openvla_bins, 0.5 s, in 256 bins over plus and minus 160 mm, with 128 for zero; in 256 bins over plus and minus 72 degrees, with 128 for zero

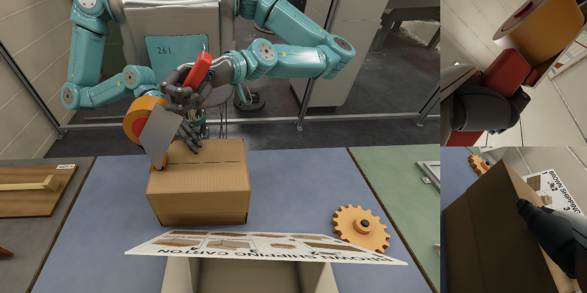R -132 -5 664, 8 87 49, 72 29 -63, 32, tips 55 104 74, 26 146 94, 2 155 100. L -71 -68 364, -25 71 -66, 96 27 -8, 0, tips 41 -73 96, 19 -30 76, 5 -41 83. Base. Camera 616, -2 -70 -71

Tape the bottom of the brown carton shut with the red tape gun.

128 128 128 128 128 128 79 128 128 128 128 127 129 130 128 128 168 129 134 128 123 135 0 128 128 128 128 128 128 128 128 128 128 128 128
